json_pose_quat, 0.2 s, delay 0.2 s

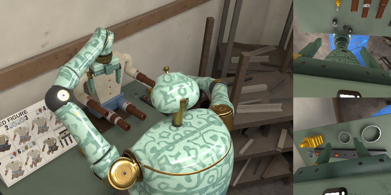R 609 -471 68, 36 -10 -93, -92 -22 -33, 62. L 403 83 512, 0 0 -100, 0 -100 0, 110. Base. Camera -539 577 1268, 63 -47 -61, -59 -81 2
{"right": {"position": [0.609, -0.471, 0.068], "rotation": [0.078, -0.762, 0.619, -0.174], "gripper": 0.062}, "left": {"position": [0.403, 0.083, 0.512], "rotation": [0.000, -1.000, 0.000, 0.000], "gripper": 0.110}, "base": [0.000, 0.000, 0.000]}

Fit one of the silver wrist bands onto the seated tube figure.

{"right": {"position": [0.610, -0.471, 0.066], "rotation": [0.115, -0.582, 0.791, -0.149]}}
